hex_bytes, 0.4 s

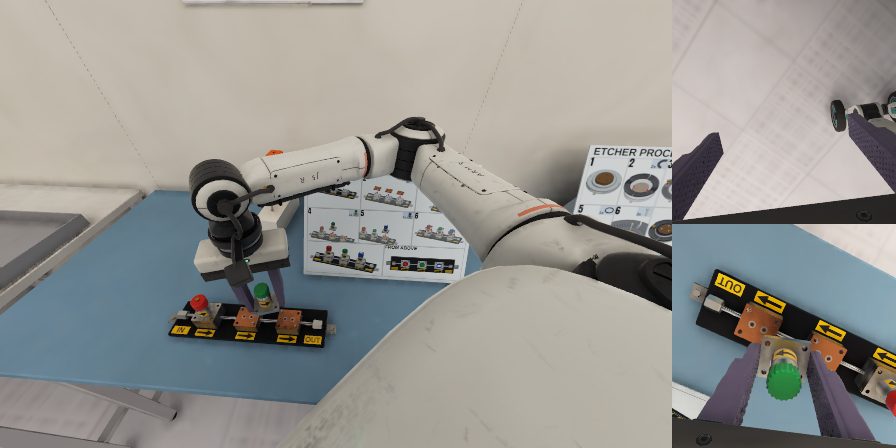R -139 409 233, 1 100 0, -98 1 -22, 48. L -547 159 -220, 0 100 0, 75 0 66, 128. Base. Head -41 41. Camera 1369, 0 66 75, 100 0 0

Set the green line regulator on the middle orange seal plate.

919AAC7F97F380BB44AC9800800800800800800000800800800800800
